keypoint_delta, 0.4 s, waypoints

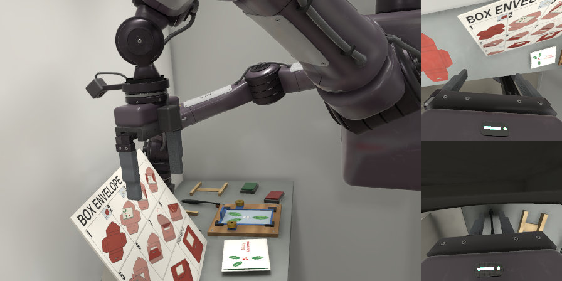R -193 476 1093, -18 98 3, 18 0 98, 34. L -100 201 623, 1 100 0, 43 0 90, 110. Base. Camera 511, -2 23 97, 100 8 0

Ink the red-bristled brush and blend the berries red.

R551457550508502502519502499 L501500500499500500499499500 B500500500
